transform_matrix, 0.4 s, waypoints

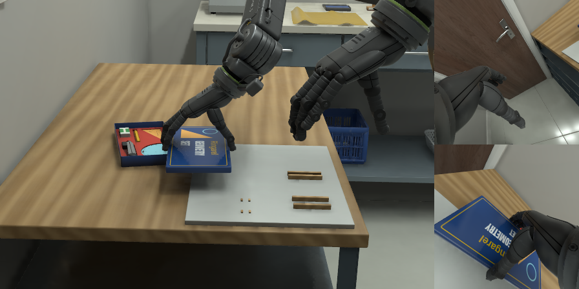R 553 -81 53, 1 0 -100, 100 -9 1, 81, tips 13 -20 98, 18 98 99, 3 98 102, -10 97 98, -24 90 85. L 436 366 235, 0 0 -100, -100 0 0, 81, tips 13 10 103, 18 -89 104, 3 -90 105, -11 -90 102, -24 -88 86. Base. Camera 673 1121 486, -12 -94 -33, -99 12 2
right matrix: 0.088 0.996 0.009 0.553 0.996 -0.088 -0.001 -0.081 0.000 0.009 -1.000 0.053; gripper: 0.081; thumb: 0.013 -0.020 0.098; index: 0.018 0.098 0.099; middle: 0.003 0.098 0.102; ring: -0.010 0.097 0.098; little: -0.024 0.090 0.085
left matrix: 0.000 -1.000 -0.002 0.436 -1.000 0.000 -0.001 0.366 0.001 0.002 -1.000 0.235; gripper: 0.081; thumb: 0.013 0.010 0.103; index: 0.018 -0.089 0.104; middle: 0.003 -0.090 0.105; ring: -0.011 -0.090 0.102; little: -0.024 -0.088 0.086
base: 0.000 0.000 0.000

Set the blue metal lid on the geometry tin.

right matrix: -0.015 1.000 0.018 0.630 1.000 0.015 -0.006 -0.171 -0.006 0.018 -1.000 0.060; thumb: 0.010 -0.015 0.100; index: 0.018 0.092 0.101; middle: 0.004 0.092 0.103; ring: -0.010 0.092 0.100
left matrix: 0.000 -1.000 -0.001 0.436 -1.000 0.000 0.000 0.366 0.000 0.001 -1.000 0.236
